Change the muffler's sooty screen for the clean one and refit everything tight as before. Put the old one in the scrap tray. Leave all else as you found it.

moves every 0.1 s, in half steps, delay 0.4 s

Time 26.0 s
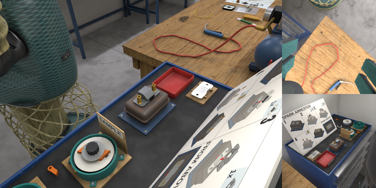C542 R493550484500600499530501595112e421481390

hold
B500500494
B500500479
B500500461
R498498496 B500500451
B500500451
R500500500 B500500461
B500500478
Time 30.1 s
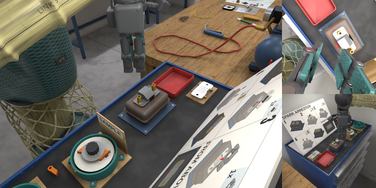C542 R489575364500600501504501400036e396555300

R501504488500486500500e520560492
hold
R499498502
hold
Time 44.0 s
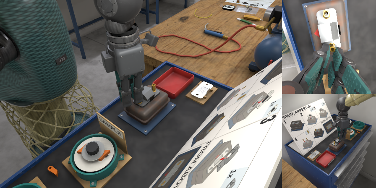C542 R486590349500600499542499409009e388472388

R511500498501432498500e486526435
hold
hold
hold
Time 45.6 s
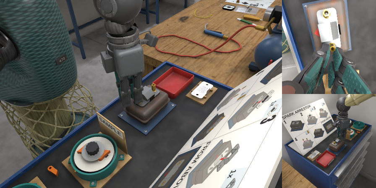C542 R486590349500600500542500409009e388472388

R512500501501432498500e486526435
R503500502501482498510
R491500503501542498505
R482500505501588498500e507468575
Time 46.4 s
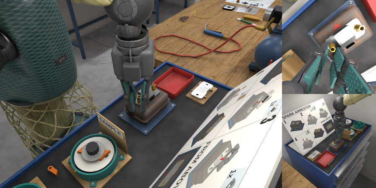C542 R490590346500600500599500484018e382480361

R498498503500518500500e506496519
R507500490500434500500e479510432
R512500486500392500500e468522391
R516500487500384500500e471532383
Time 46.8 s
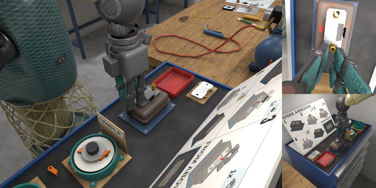C542 R486590349500600500555500416014e387473383

R518500491500384500500e475538388
R519500496501392498500e480540399
R512500501501432498500e486526435
R503500502501482498510
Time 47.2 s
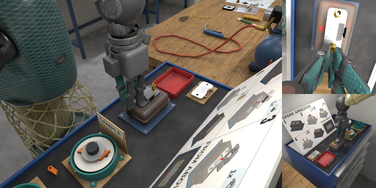C542 R487590347500600500574500432009e385474376

R491500503501542498505
R484498506501588498500e507468575
R483496510500608500500e517464599
R484498513500612500500e526468607
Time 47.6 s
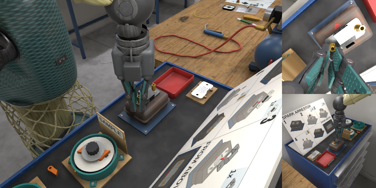C542 R491589346500600500600500496009e382481358

R487500515500612500500e530474612
R491498516500596500486e530484598
R498498503499518502500e506498519
R506500492499434502500
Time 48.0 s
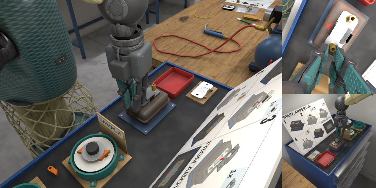C542 R488589347500600500584500446014e384476371

R510500485500392500500e468522391
R516500487500384500500e469530379
R518500491500384500500e476538384
R518500495501392498500e481540400
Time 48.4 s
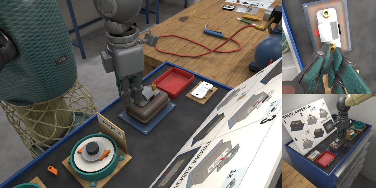C542 R486590349500600499542499409009e388472387

R513500499501432498500e488528436
R504500501501474498500e495512472
R500500500
hold
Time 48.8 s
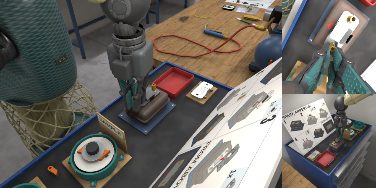C542 R489589346499600499595500469009e383478365

R499500502500506500510
R491500503500546500505
R484500506500588500500e510468574
R482496512500608500500e515464595
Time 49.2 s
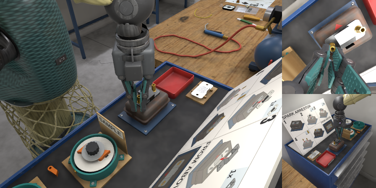C542 R491589346500600500600500498009e381481357

R484498513500612500500e523468608
R487500515500612500500e530474612
R491498516500598500486
R498498503500518500500
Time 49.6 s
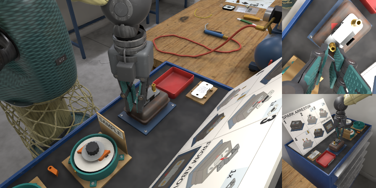C542 R489590346500600500594500465014e383478365

R506498492500434500500e477510431
R510498485500392500500e466522387
R515500486500384500500e469532382
R518500491500386500500e476538386
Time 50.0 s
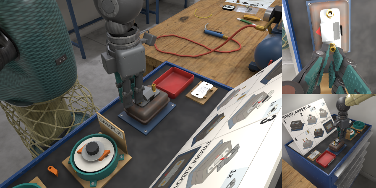C542 R486590350500600499537499407009e388472387

R518500495501392498500e481540400
R513500499501432498500e488526436
R502500501501484498510
R492500502501544498505
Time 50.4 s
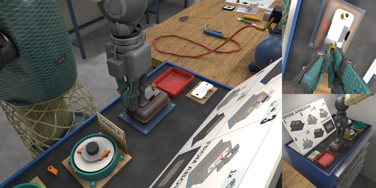C542 R488589347500600499586500450009e384476370

R482500505500588500500e508468576
R482496512500608500500e515464598
R485498514500612500500e523468608
R487498515500612500500e530474612
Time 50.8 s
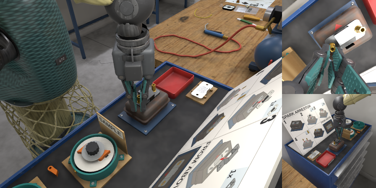C542 R490590346500600500600500491014e382480360

R490498515500596500486e529482600
R498498503500518500500e506496519
R506500492500434500500
R510500485500392500500e468522391
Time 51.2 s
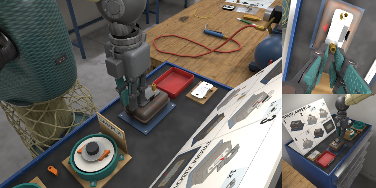C542 R487589348500600500571500429014e385474376

R516500487500384500500e471532380
R518500491500384500500e477538385
R519500496501392498500e481540400
R513500499501432498500e488528436
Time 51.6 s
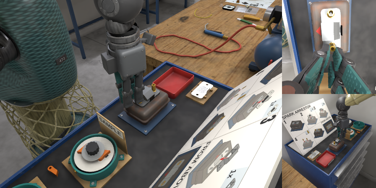C542 R486589348500600499557500418009e386473382

R503500502501482498510
R491502503501542498505
R482500505501590498500e507468575
R483496510500610500500e515464598
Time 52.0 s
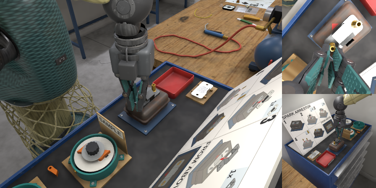C542 R490589346499600499599500488009e382480360

R485498514500612500500e524468606
R487500515500612500500e530472612
R490498515500596500486e529482600
R498498503500518500500e506496519
